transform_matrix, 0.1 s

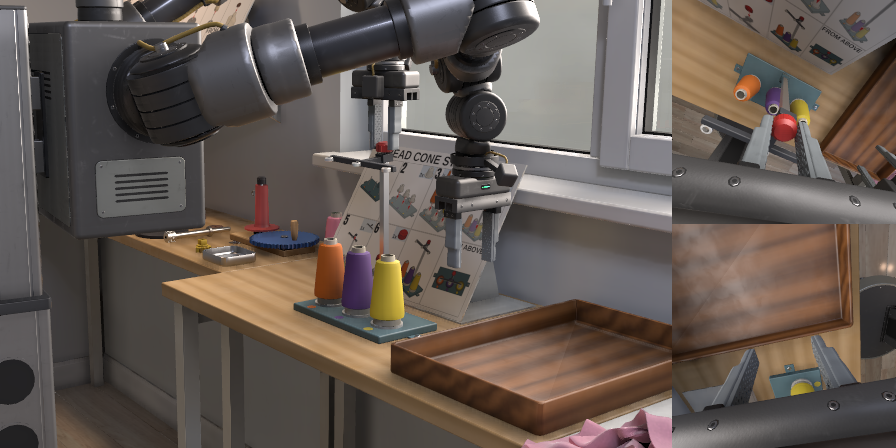R 521 -246 166, 0 0 -100, -99 -14 0, 60. L 538 28 308, 0 0 -100, 37 -93 0, 26. Base. Camera -324 -1345 482, 48 86 -19, 87 -49 1
right matrix: 0.135 -0.991 0.004 0.521 -0.991 -0.135 -0.002 -0.246 0.002 -0.003 -1.000 0.166; gripper: 0.060
left matrix: 0.930 0.367 -0.001 0.538 0.367 -0.930 -0.003 0.028 -0.002 0.003 -1.000 0.308; gripper: 0.026
base: 0.000 0.000 0.000

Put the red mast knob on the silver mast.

left matrix: 0.986 0.169 -0.002 0.539 0.169 -0.986 -0.003 0.028 -0.002 0.002 -1.000 0.308; gripper: 0.000
